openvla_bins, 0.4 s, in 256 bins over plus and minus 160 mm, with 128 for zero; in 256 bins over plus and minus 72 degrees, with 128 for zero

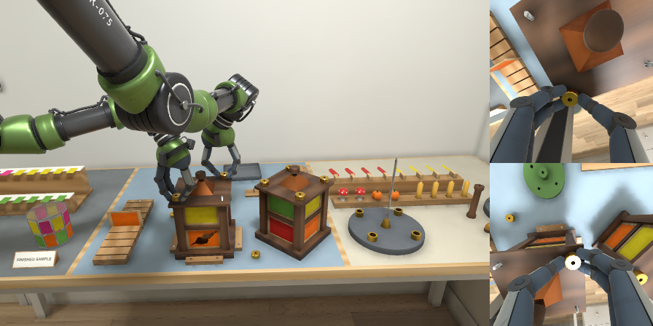R -61 28 974, 10 90 42, 100 -9 -3, 15, tips 0 -16 144, 12 16 146, -12 16 146. L -173 82 870, -2 90 44, 86 24 -45, 15, tips 0 16 144, 12 -16 146, -12 -16 146. Base. Camera 624, -4 -91 -42

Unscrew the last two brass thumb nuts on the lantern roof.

129 128 127 127 98 114 1 128 128 128 128 128 128 128 128 128 128 127 130 127 98 115 1 128 128 128 128 128 128 128 128 128 128 128 128
